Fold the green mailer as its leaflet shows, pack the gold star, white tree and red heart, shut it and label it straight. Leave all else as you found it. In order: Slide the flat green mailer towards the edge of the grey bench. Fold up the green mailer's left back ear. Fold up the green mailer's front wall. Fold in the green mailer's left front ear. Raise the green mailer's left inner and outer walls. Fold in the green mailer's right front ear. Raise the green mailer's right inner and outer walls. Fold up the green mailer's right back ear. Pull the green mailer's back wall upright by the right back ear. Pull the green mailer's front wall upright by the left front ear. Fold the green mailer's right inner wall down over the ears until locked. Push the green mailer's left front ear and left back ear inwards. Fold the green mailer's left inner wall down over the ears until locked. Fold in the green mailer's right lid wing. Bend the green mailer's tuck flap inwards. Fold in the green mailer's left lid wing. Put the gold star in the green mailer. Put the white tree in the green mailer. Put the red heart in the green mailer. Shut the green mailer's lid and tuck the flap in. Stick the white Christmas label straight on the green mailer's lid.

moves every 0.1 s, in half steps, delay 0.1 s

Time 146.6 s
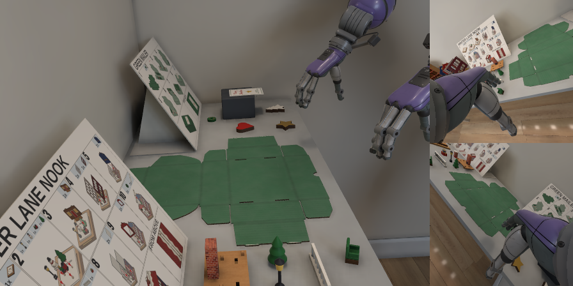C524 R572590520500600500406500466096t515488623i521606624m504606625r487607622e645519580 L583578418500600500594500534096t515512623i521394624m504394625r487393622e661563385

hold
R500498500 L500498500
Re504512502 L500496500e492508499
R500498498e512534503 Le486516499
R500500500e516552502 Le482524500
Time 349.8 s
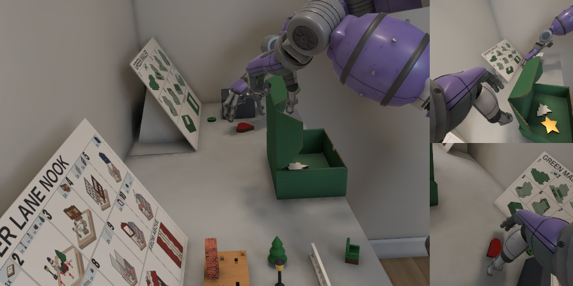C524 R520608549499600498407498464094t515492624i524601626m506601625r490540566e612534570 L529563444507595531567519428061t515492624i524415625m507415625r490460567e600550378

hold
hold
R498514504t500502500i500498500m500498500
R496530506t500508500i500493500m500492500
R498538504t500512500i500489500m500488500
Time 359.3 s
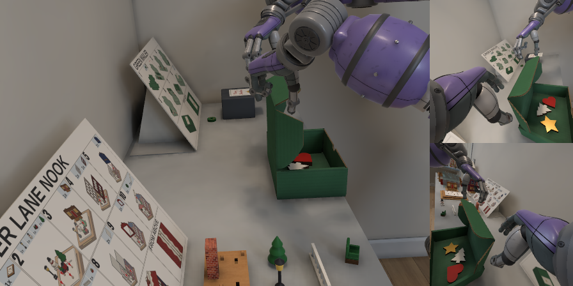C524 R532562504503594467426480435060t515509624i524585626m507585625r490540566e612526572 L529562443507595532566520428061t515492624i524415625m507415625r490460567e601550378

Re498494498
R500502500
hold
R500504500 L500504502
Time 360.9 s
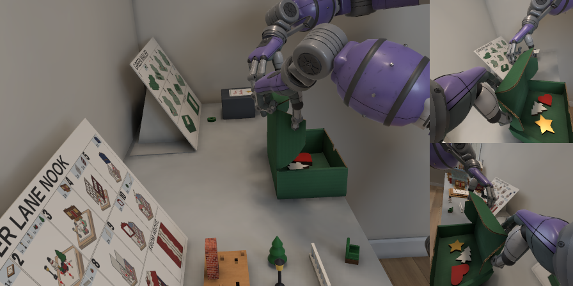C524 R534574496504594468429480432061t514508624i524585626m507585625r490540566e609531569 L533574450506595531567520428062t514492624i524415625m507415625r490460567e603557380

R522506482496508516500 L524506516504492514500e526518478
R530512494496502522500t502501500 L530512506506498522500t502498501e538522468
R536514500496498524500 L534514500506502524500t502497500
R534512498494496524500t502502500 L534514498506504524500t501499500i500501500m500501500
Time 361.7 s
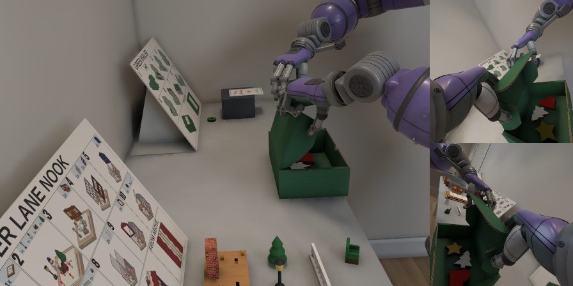C524 R544579493477589460439455435062t515508624i523585626m507585625r490540566e621533578 L543578453479589541558545432053t515486624i523417625m506420625r490460564e619566370

R522530502490488514500 L522532496510512512500t499497500i501507500m500503500r500500497
R516530504488484508500t501502501 L516532496512518508500t499500500i501506500m500501501r500500497
R512528504486482506500 L512532496512520506500t499502500i501504500r500499497
R512528502486482508500 L510534496512518506500m500499500r500499499
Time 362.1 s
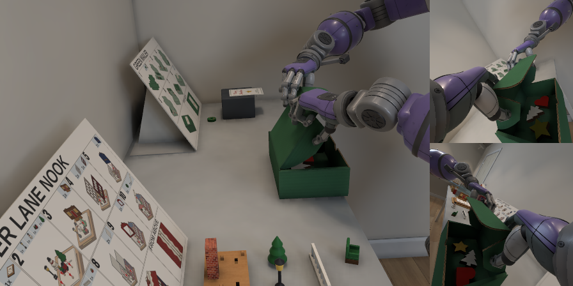C524 R549584493474583451449445433061t516509625i524585626m507585625r490540566e628542579 L548584452476583550547555431048t515485624i524419626m506423625r490460561e626569367

R510526502490482506500 L510530496510520504500t500501500m500499500r500499501
R506526504492480504500 L508528496510520502500i500502500r500500502
R504526506492480504500t500501500 L504528494508522502500m500499500r500501502
R504524504492482504500 L502526494506520502500t501500500r500501502
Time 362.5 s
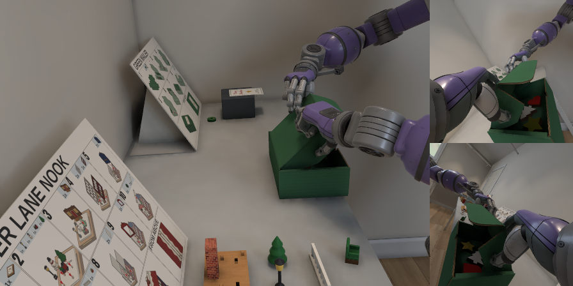C524 R551590494479578442461439431061t516509625i524585626m507585625r490540566e631554575 L550589452481578559536562430051t514487624i524419626m506422625r490459561e629573369

R504514502494488502500t499501499 L502516498504512502500
L502508500502506500500m500499500r500500502
hold
hold
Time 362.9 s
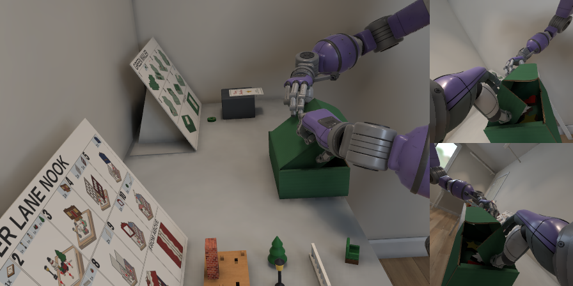C524 R552592494482576438467436431061t515509624i524585626m507585625r490540566e631558573 L550592451485577562529564429052t515487624i524419626m506421625r490460563e628575372

Rt500501500
R498498500
R498490508t500501500
R500482516502500500500 Lr500500501
R504474520504504498500
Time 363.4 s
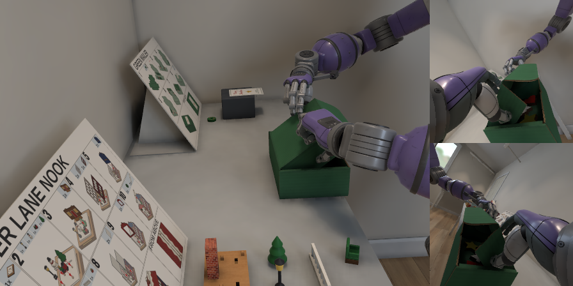C524 R551591495482576438467436431061t515509624i524585626m507585625r490540566e631558573 L550592451485577562529564429053t515487624i524419626m506421625r490459564e628575372

R508472518504510494500t500500501e512460528
R514472514508520488500t500499500e520446536
R518472510514526484500
R520472504516530482500
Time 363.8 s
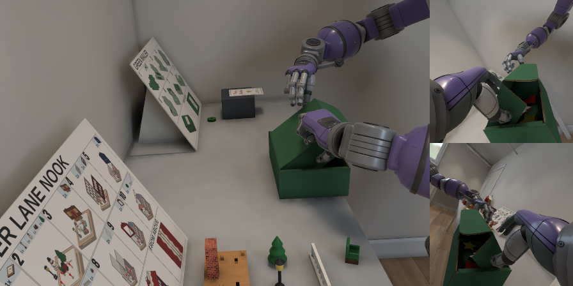C524 R553585499480580444456442432061t515509624i524585626m507585625r490540566e633550578 L550592451485577562530564429053t515488624i524419626m506421625r490459565e628575372

R520474502514530482500
R518476500512528486500
R516480496510524488500
R516482494508522486500
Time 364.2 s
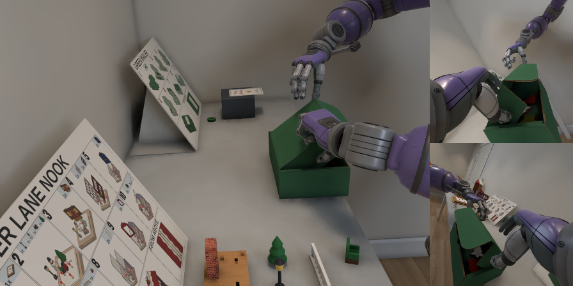C524 R557580499479588457437454437061t515508624i524585626m507585625r490540566e635535584 L551592451485577562530564429053t515488624i524419626m506421625r490459565e628575372

R514482490510526484500
R512482488514530484500e490498496
R508482482514534484500e476502490
R506486478514534484500
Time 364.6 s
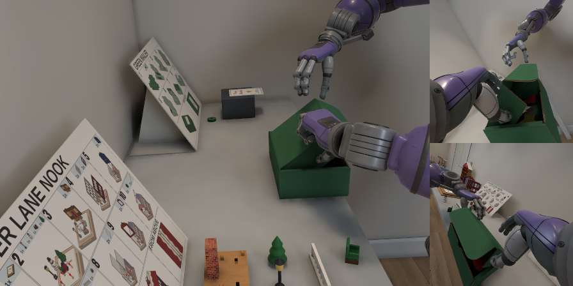C524 R561577497482593468422467448061t515508624i524585626m507585625r490540566e635531585 L551592451485577562530564429053t515488624i524419626m506421625r490459565e628575372

R504490472514532484500
R504494464514532482500
R500498458514532482500
R498502456514532484500
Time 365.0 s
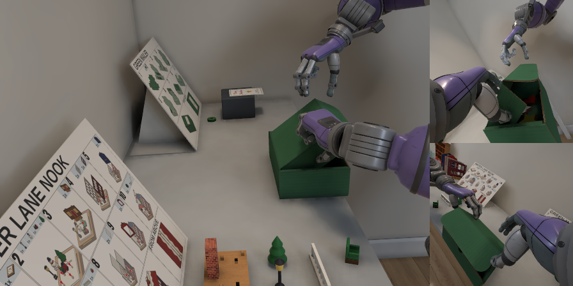C524 R562575492488597481408482465061t515508624i524585626m507585625r490540566e625533580 L551592451485577562530564429053t515488624i524419626m506421625r490459565e628575372

R498504454514532484500
R498506450514532484500
R498508448514532484500
R498510452514530484500
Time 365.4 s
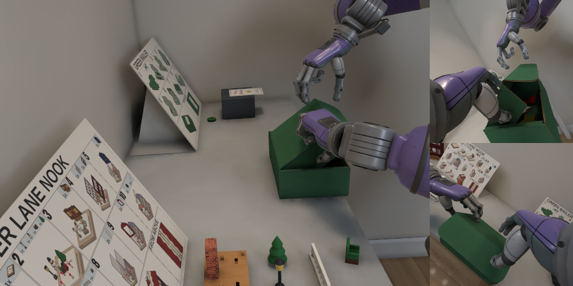C524 R562576482496600492401495486061t515508624i524585626m507585625r490540566e607537565 L550592451485577562530564429053t515488624i524419626m506421625r490459565e628575372

R498516460512524488500e450504430
R500526472508516492500e470504450 L498500498
R500530488504508496500 L496496488
R500528498 L490490478
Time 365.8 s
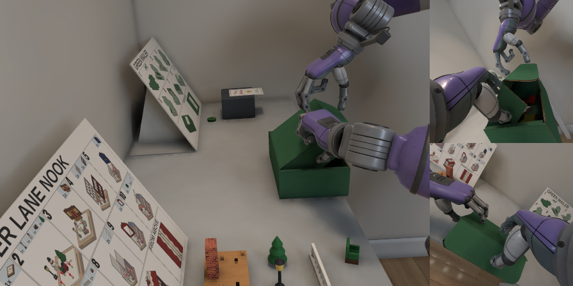C524 R562580475503600499400503502061t515508624i524585626m507585625r490540566e596538550 L550592451485577562530564429053t515488624i524419626m506421625r490459565e628575372

R500518500 L476490476494502500500
L460494482488504500500t500502500i499497500m500496500r500500501
L442500494480506500500t500504500i500494500m500494500
L432506502474508500500i500495500
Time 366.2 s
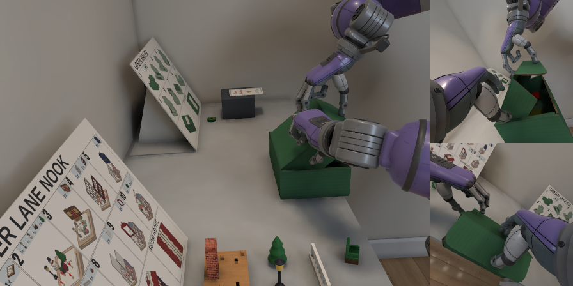C524 R562583475503600499400503502062t515508624i524585626m506585625r490540566e596540549 L544590446486580558528559425054t515488624i524419626m506419625r490459565e624572372

L428508506472510500500
Rt500501501 L428510508472510502500
L434512518470510502500
L446516530468508502500
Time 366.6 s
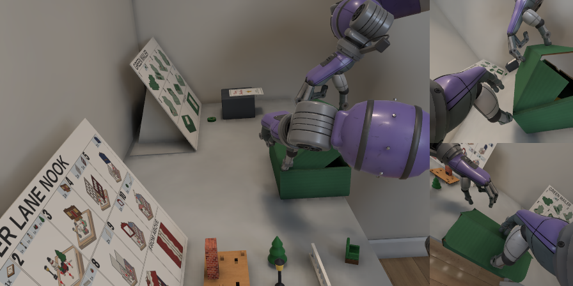C524 R562583475503600499400503502062t515508625i524585626m507585625r490540566e596540549 L529593447490590542522543413060t515491624i524415626m506415625r490459566e608565381

L466518544468508500500
Rt500504500i500498500m500497500 L484522552472508500500
Rt501506500i500497500m500496500r500500498 L496522558474508502500
Rr500500497 L500524558476508502500e476480546
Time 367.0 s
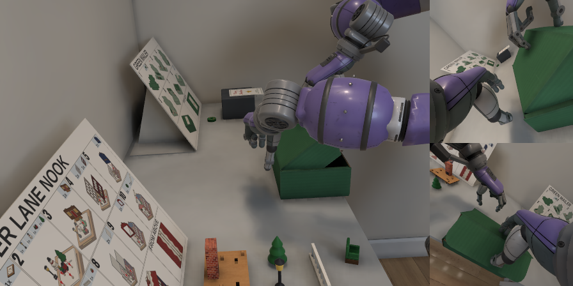C524 R562583475503600499400503502060t515510625i524584626m507585625r490540566e596540549 L523598456492597523516524404061t515491624i524415626m506415625r490459566e597557394

Ri500496500m500495500 L500522558476508500500
Rt500505499i500496500r500501498 L502524558478508500500
Ri500496500m500495500r500501498 L508522552482506502500
Rt499505499i500496499m500495499r500500497 L514520542486504502500
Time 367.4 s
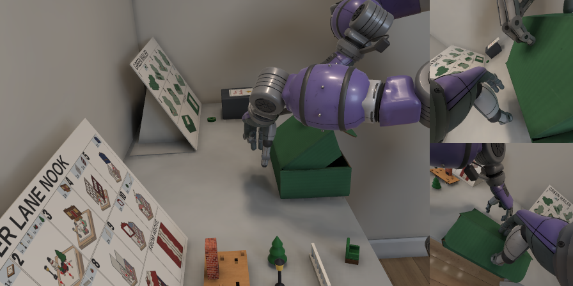C524 R562583475503600499400503502053t515514625i524581626m507582625r490541562e596540549 L524602468492599507510508401061t515491624i524415626m506415625r490459566e592553406

Rr500500497 L518516532492502500500
Rt500501500i500498500r500500499 L518512520
Rm500498500 L512508510500500500500
Rt500499500i500500501r500500502
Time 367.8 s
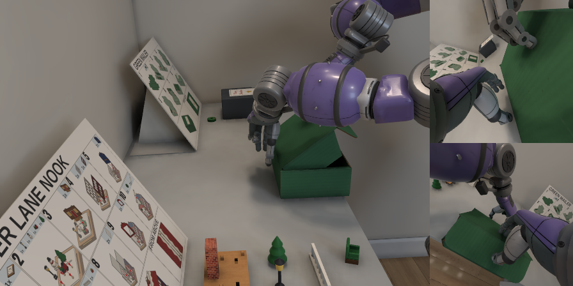C524 R562583475503600499400503502050t515515624i524579625m507580625r490541560e596540549 L527606473492600502509502400061t515491624i524415626m506415625r490459566e592553410

hold
Rt500499500i500501500r500499502
Rr500499502
Rm500499500
Rr500500502 L500498498
Rt500499500
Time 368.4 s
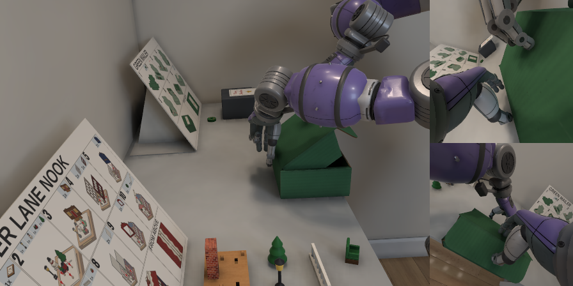C524 R562583475503600499400503502051t515514624i524580625m507580625r490540563e596540549 L527606473492600502509503400061t515491624i524415626m506415625r490459566e592554410

hold
hold
hold
R502508498500502504500 L508500498
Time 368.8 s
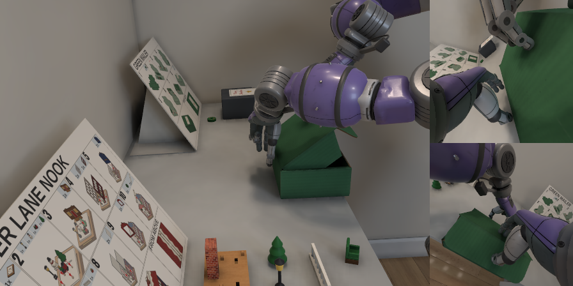C524 R562583475503600499400503502052t515513624i524580625m507580625r490540564e596540549 L527606473492600502509503400061t515491624i524415626m506415625r490459566e592554409

R502512496500502510500 L514500496500500498500
R502514496500500514500r500500501
R496512498500500518500
R490516502500500518500
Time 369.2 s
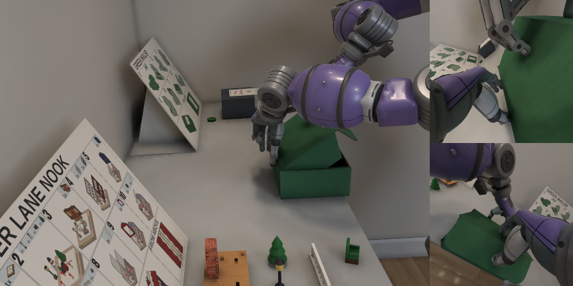C524 R562585474497600499400497503052t514513624i524580625m507580625r490540564e597542549 L529605473493600502509502400061t515491624i524415626m506415625r490459566e593555407

R486516502500500516500 L498500502
R482516502500500512500t501496500i500505500m500505500r500500501 L496500500
R478514500500500510500t501496500 L494500500
R476514502500500504500t501497500 L494500500
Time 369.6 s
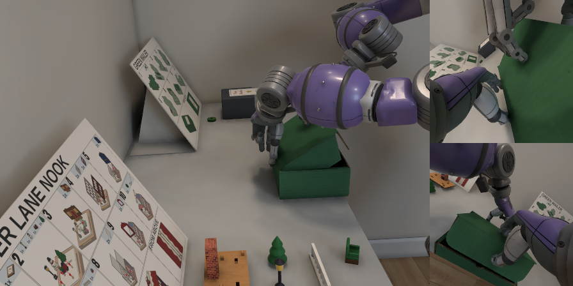C524 R559587474487599499401487502055t514510624i524581626m507580625r490540565e598544550 L529606473493600502509502400061t515491624i524415626m506415625r490459566e593555408

R476514500 L494500500
R484518502500500504500t501502501 L496500500
R496522500500500512500t501504501 L496500500t501501500
R504524500500502520500t501506501e506516500 L496500502i500499499
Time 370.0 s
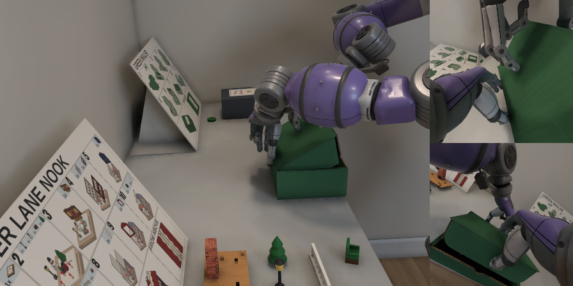C524 R555590474485599499401485502066t515503624i524585625m507584625r490540566e598546549 L527605473493600502509502400061t514491624i524415626m506415625r490459566e592554409

R506524500500502524500t500507501 L496500502
R510524500502500522500t500507500
R512522500502500516500t500507500
R510516500500500500500t500507500 Lt501500500
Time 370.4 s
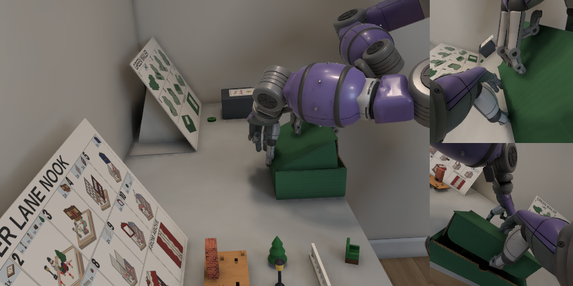C524 R556595474471596500404471503064t515506625i524585625m507585625r490540566e600549549 L527605473493600502509502400062t515492624i524415625m506415625r490459566e592553410

R506510500498500482500m499499501 Li500501501
R502506500498500482500t500506500m499497501
R500506500500500490500i500497500
Rm500495501
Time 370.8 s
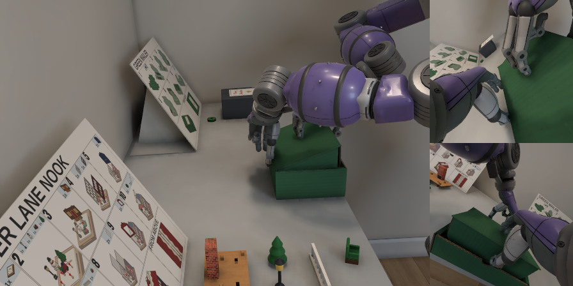C524 R558596474476597500403476503064t515508625i524587625m506588625r490540566e600550549 L527605473493600502509503400062t515492624i524415625m506415625r490459566e592553410

R500504502i500497500
R500504502500500496500t500501500i500502500m500499500
R500504500500500490500t500494500i500510500m500506500
R500504500500500482500t499490500i500513500m500509500
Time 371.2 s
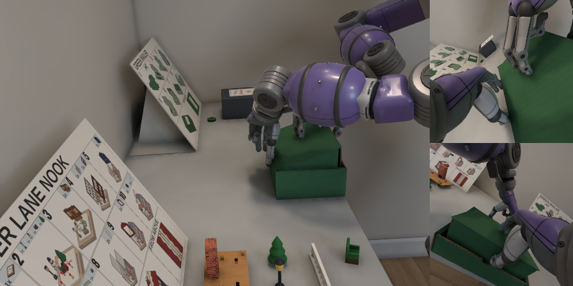C524 R558596474477597500403477502064t515508625i524586625m506588626r490540566e600550549 L527605473493600502509503400061t515492624i523415626m506415625r490459566e592553410

R502506500498500476500t499490500i500511500m500509500 Lt501499500
R504510500498500472500t500494500i500503500m500506500e494486498 L498500498
R506514500500500472500i500499500 L494494496
R504514500500500474500 L490486494
